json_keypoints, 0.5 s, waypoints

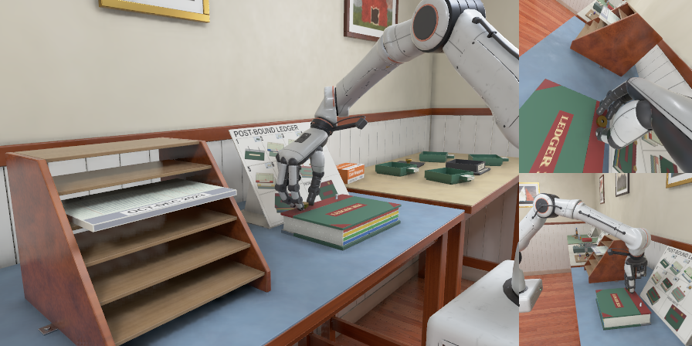R 673 -106 80, 1 0 -100, 18 98 0, 27, tips 19 40 177, 39 87 178, 8 89 178, -14 59 88, -31 58 80. Base. Camera -50 674 351, 74 -65 -18, -66 -75 -2
{"arm": {"points": [672.6, -105.6, 200.1, 669.0, -129.2, 80.2, 677.6, -82.9, 80.0], "thumb": [18.7, 39.5, 176.6], "index": [38.5, 87.0, 178.4], "middle": [7.8, 88.8, 177.5], "ring": [-14.1, 58.9, 88.2], "little": [-31.0, 58.0, 79.6]}, "base": [0.0, 0.0, 0.000]}

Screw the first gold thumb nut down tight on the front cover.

{"arm": {"points": [672.7, -105.4, 199.8, 671.4, -116.5, 79.9, 675.3, -95.4, 79.8], "thumb": [20.0, 57.7, 174.6], "index": [36.0, 72.4, 176.5], "middle": [14.0, 79.6, 175.4], "ring": [-14.1, 58.9, 88.3], "little": [-30.6, 58.1, 79.7]}, "base": [0.2, 0.0, 0.000]}
